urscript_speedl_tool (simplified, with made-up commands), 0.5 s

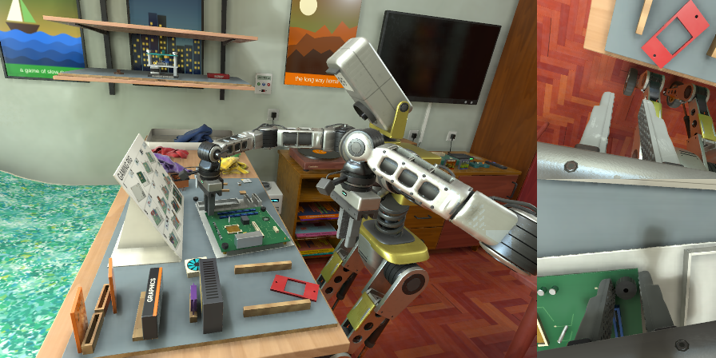R -167 506 961, 0 100 0, -50 0 87, 25. L 198 352 583, 0 100 0, -29 0 96, 26. Base. Camera 558, 3 36 93, 100 -8 0

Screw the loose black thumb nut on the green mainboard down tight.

right: speedl(in_tool([0.000, 0.000, 0.000, 0.00, 0.00, -0.02]), a=5)
right: rq_move(254)
left: speedl(in_tool([0.000, 0.000, 0.000, 0.00, 0.00, 0.00]), a=5)
left: rq_move(196)
set_base([0.000, 0.000, 0.000])
